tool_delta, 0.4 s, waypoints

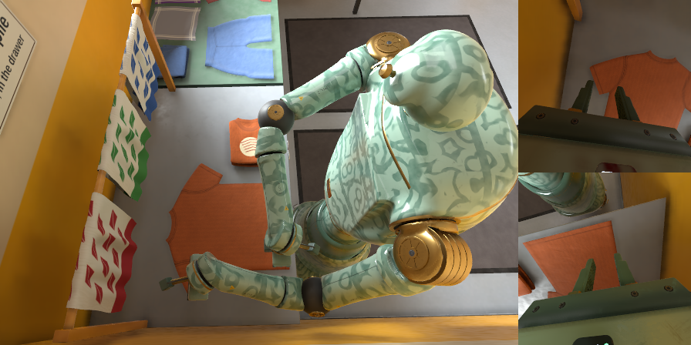R 51 904 150, 0 100 0, 2 0 -100, 35. L -198 906 69, -34 94 -1, -3 0 100, 40. Base. Camera 1896, -1 91 41, 100 1 0

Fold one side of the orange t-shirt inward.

R500500605500500500500 L465500600500500500500 B500500500
